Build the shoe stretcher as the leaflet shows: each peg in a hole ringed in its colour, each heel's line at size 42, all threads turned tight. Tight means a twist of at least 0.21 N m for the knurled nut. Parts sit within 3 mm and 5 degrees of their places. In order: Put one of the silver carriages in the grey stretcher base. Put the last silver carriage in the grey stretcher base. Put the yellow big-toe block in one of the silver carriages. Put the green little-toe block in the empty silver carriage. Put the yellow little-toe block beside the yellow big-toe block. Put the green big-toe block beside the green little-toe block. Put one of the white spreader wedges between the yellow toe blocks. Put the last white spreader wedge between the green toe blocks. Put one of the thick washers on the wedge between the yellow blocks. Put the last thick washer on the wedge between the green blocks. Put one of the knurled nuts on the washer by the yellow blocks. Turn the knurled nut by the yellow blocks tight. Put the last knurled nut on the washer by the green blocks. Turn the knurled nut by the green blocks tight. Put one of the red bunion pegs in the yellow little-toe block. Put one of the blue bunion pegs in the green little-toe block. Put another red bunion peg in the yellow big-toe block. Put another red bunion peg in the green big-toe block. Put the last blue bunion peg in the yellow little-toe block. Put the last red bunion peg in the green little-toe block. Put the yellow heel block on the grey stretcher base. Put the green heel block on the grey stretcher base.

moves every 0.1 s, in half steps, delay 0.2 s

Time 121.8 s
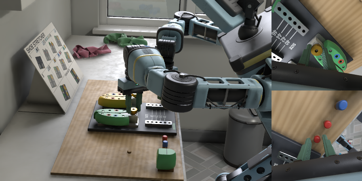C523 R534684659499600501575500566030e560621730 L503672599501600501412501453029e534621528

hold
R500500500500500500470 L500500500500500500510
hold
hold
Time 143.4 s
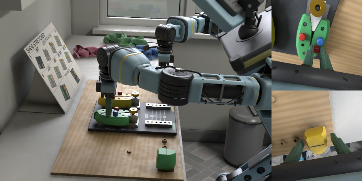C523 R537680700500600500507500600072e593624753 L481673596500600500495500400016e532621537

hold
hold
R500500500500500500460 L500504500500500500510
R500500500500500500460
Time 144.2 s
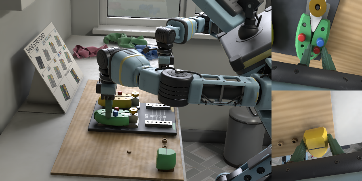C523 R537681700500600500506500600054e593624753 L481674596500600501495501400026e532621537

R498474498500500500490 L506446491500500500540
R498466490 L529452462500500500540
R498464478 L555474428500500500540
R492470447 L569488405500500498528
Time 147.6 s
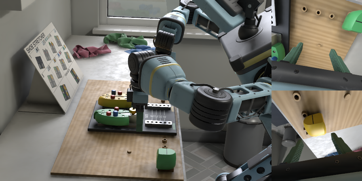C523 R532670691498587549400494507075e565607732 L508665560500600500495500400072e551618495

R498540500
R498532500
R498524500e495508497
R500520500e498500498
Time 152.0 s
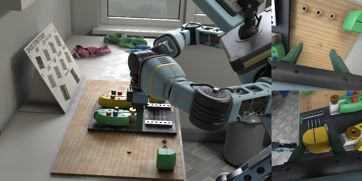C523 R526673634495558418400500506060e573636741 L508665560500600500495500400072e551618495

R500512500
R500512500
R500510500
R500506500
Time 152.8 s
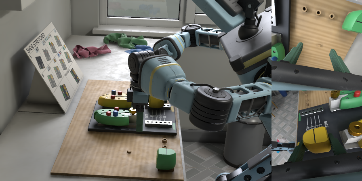C523 R526677634495557418400500506060e573638741 L508665560500600500495500400072e551618495

hold
hold
R500490500
R500470500
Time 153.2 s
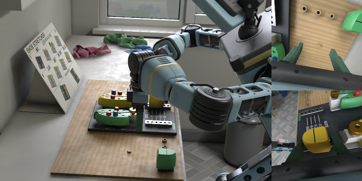C523 R526677634495557418400500506068e573638741 L508665560500600500495500400072e551618495

R500452500e498474502
R500440500e498468502
R500448500
R500474500
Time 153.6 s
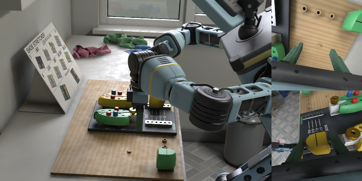C523 R526668634495557418400500506068e573634742 L508665560500600500495500400072e551618495

hold
hold
R494492522512500500500 L516496478
R487484547526500499500 L535494452
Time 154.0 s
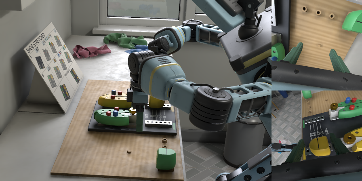C523 R526665634495557418400500506068e573632742 L508665560500600500495500400072e551618495

R483478569540500498500 L553498428
R482478583548500497500e497444496 L563508418
R478478594553500498500e495440493 L563514416
R476478596555500497500 L556516424
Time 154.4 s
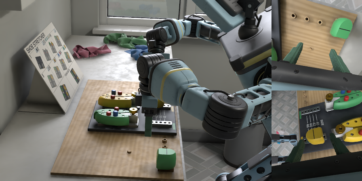C523 R523661645496574433400500506068e573627742 L516664548500600500495500400072e558619487

R475476599556500497500 L544518443
R476476598556500497500 L530518464
R478478594553502498500e488454480 L515512481
R481480581546502497500 L503504493500500500500
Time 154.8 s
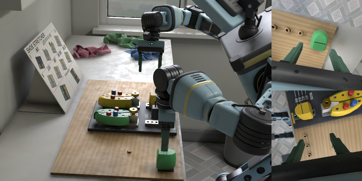C523 R518656666497594466400500506068e572615740 L527668534500600501495501400072e575622475

R486486564536500497500
R488494545526498499500
R495500525516500499500
hold
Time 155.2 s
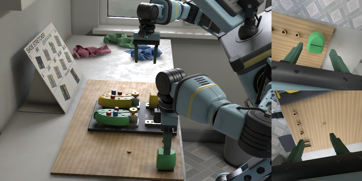C523 R515652683499600497400500507068e570608737 L528669532500600501495501400072e578623473

hold
hold
L500512502
L500526502
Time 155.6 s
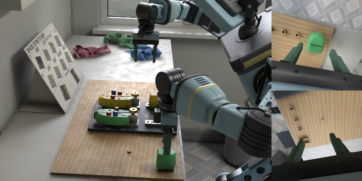C523 R515652684500600500400500507068e570607736 L528669532500600501495501400072e578623473

L500536502
L500540500
L500536500
L500530500
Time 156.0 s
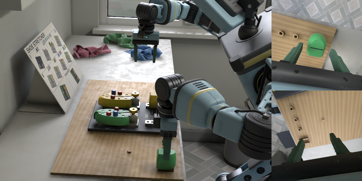C523 R515652684500600500400500507068e570607736 L528676532500600501495501400072e578625473

L500524500
L502518500
L500510500
hold
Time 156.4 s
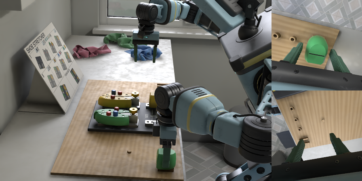C523 R515652684500600500400500507068e570607736 L528681532500600501495501400072e578627473

L500500500
hold
L500500500500500500460
L500500500500500500460
L500500500500500500460
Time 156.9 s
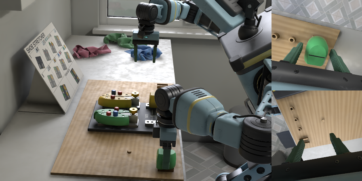C523 R515652684500600500400500507068e570607736 L528682532500600501495501400066e578627473

L500500500500500500460
L500498500500500500490
L500488500500500500490
L500474502500500500490e502486498
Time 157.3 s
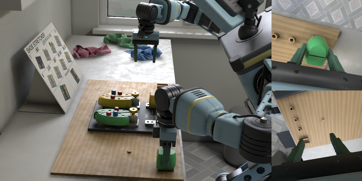C523 R515652684500600500400500507068e570607736 L528682532500600501495501400054e578627473

L500466508
L498464521
R498500500 L496472552
L494480583
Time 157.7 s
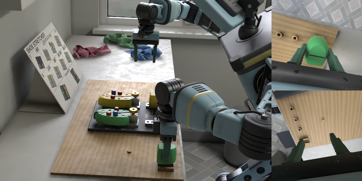C523 R515652684500600500400500507068e570607736 L528676534500600501495501400054e577624474

L492486605e417484555
L492490614e413480568
L493492620
L492494618
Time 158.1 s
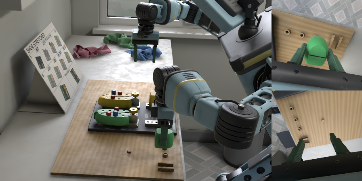C523 R514652684500600500400500507068e570607736 L527672555500600500495500400054e560621485

L492494618
L492494618e433490595
L495498609e445490592
L494502595e457496584
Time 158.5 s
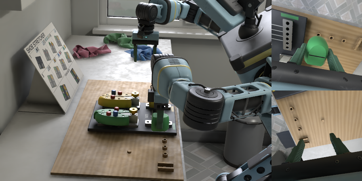C523 R514652684500600500400500507068e570607736 L525671578501600500495500400054e547620500

L496506572e472498563
L497512547
L498508521
L499502506
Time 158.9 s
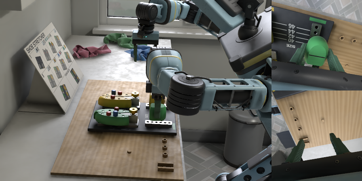C523 R515652684500600500400500507068e569607736 L525673597501600500495500400054e536619520

hold
hold
L500504500
L500508500
L500512500502500498500
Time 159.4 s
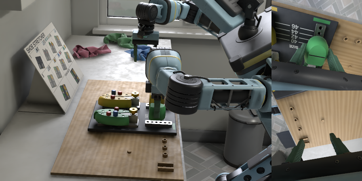C523 R515652684500600500400500507068e569607736 L524673598500600500495500400054e536619521

L500512500
L500514500
L500514500
L500512500
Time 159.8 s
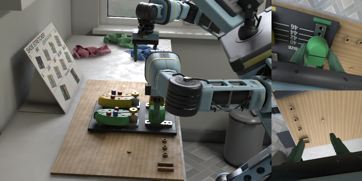C523 R514652684500600500400500507068e569607736 L524676598501600501495501400054e536621521

L500510500
hold
hold
hold
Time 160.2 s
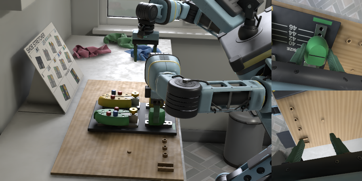C523 R515652684500600500400500507068e570607736 L524678598501600501495501400054e536622521

L500504500500502500510
hold
hold
hold
L502484500
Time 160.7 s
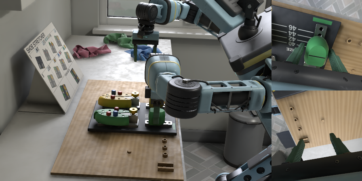C523 R514652684500600500400500507068e569607736 L524678598501600501494501400064e536622521

L500456500
L500428500
L500406500
L494412479500498500500e512450489
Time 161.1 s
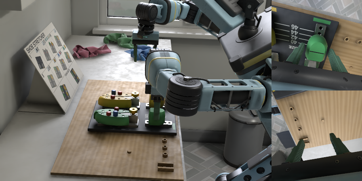C523 R514652684500600500400500507068e569607736 L524670598501600501494501400064e536618521

L481438443
L469464412500496500500
L463482395
L463486393498496500500
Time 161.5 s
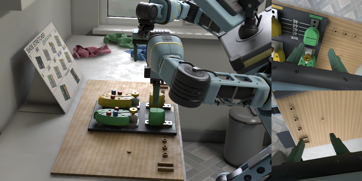C523 R515652684500600500400500507068e570607736 L521655587501600501496501400064e541612513

L465490393498496500500
L466490399498496500500e541504441
L467492405500496500500e541498449
L472496422e532500463
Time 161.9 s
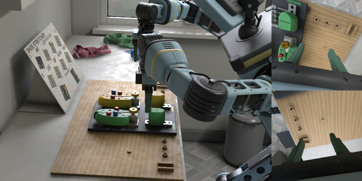C523 R515652684500600500400500507068e570607736 L513653564500600501499501400064e550614498

L481500443498498500500e520508476
L487502466e510506488
hold
hold
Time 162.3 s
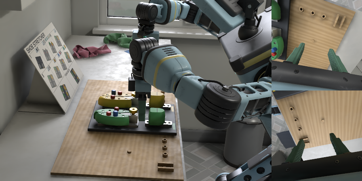C523 R515652684500600500400500507068e570607736 L508652552500600501500501400064e554614492

hold
L500500500
hold
hold
